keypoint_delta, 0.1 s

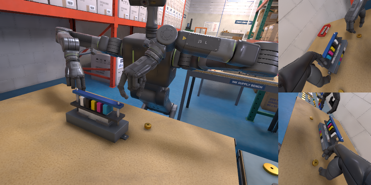R -251 293 674, 0 100 0, 47 0 -88, 34, tips 15 23 123, 23 73 125, 7 71 125, -10 41 65, -22 39 59. L -5 216 514, 0 100 -2, 89 1 46, 36, tips 15 -21 124, 23 -72 125, 6 -73 125, -10 -41 62, -22 -40 56. Base. Camera 1161, 3 38 93, 100 -9 0

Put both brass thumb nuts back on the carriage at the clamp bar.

R506513500502499494497499507t500502500i500497500m500500500r500500500l500500500 L539544500508500492491501511t500500500i500501500m500501500r500500502l501500502 B500500500
